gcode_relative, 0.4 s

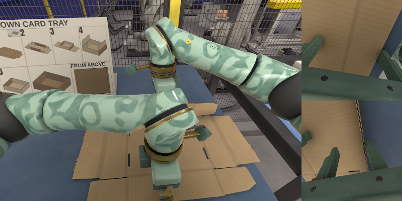R 590 -55 62, -13 -1 -99, 99 6 -13, 50. L 417 -35 14, 3 0 -100, -100 -4 -3, 110. Base. Head -3 40. Camera 258 -4 383, 77 -4 -64, -5 -100 0

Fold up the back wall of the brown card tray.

T1 G91 G1 X5.3 Y0.7 Z-2.4 A0.4 B-2.4 C0.0 S50.0
T2 G91 G1 X0.0 Y0.0 Z0.0 A0.0 B0.0 C0.0 S109.8
